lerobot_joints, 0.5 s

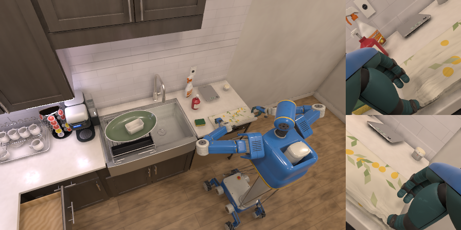R joints 29 94 -53 138 23 -40 84, 470 -250 968, 19 16 -97, 97 11 21, 34, tips 15 22 124, 21 72 125, 4 71 125. L joints 37 72 -56 141 20 -68 86, 475 160 968, 20 -15 -97, -98 3 -21, 34, tips 15 -22 124, 21 -71 125, 4 -71 125. Torso joints 655. Base. Camera -391 1103 2475, 57 -30 -77, -39 -92 7
{"right_j1.pos": 28.8, "right_j2.pos": 93.7, "right_j3.pos": -52.7, "right_j4.pos": 138.0, "right_j5.pos": 23.0, "right_j6.pos": -40.1, "right_j7.pos": 83.6, "right_grip.pos": 36, "right_thumb_x.pos": 15.3, "right_thumb_y.pos": 22.2, "right_thumb_z.pos": 124.2, "right_index_x.pos": 20.9, "right_index_y.pos": 71.6, "right_index_z.pos": 125.2, "right_middle_x.pos": 4.0, "right_middle_y.pos": 71.4, "right_middle_z.pos": 125.4, "left_j1.pos": 37.1, "left_j2.pos": 72.2, "left_j3.pos": -56.4, "left_j4.pos": 140.7, "left_j5.pos": 19.6, "left_j6.pos": -68.0, "left_j7.pos": 85.8, "left_grip.pos": 36, "left_thumb_x.pos": 15.2, "left_thumb_y.pos": -21.9, "left_thumb_z.pos": 124.2, "left_index_x.pos": 20.7, "left_index_y.pos": -71.2, "left_index_z.pos": 125.0, "left_middle_x.pos": 4.3, "left_middle_y.pos": -71.4, "left_middle_z.pos": 125.5, "t1.pos": 655.2, "forward.pos": 0.0, "left.pos": 0.0, "turn_left.pos": 0.0}

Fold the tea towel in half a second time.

{"right_j1.pos": 32.4, "right_j2.pos": 99.9, "right_j3.pos": -53.5, "right_j4.pos": 138.3, "right_j5.pos": 32.7, "right_j6.pos": -30.6, "right_j7.pos": 74.5, "right_grip.pos": 35, "right_thumb_x.pos": 15.3, "right_thumb_y.pos": 21.8, "right_thumb_z.pos": 124.1, "right_index_x.pos": 21.0, "right_index_y.pos": 71.4, "right_index_z.pos": 125.1, "right_middle_x.pos": 3.9, "right_middle_y.pos": 72.0, "right_middle_z.pos": 125.3, "left_j1.pos": 33.9, "left_j2.pos": 72.0, "left_j3.pos": -48.3, "left_j4.pos": 143.9, "left_j5.pos": 24.2, "left_j6.pos": -71.8, "left_j7.pos": 82.1, "left_grip.pos": 36, "left_thumb_x.pos": 15.2, "left_thumb_y.pos": -21.5, "left_thumb_z.pos": 124.1, "left_index_x.pos": 20.7, "left_index_y.pos": -71.1, "left_index_z.pos": 125.0, "left_middle_x.pos": 4.2, "left_middle_y.pos": -71.3, "left_middle_z.pos": 125.5, "t1.pos": 654.3, "forward.pos": 0.0, "left.pos": 0.0, "turn_left.pos": 0.0}
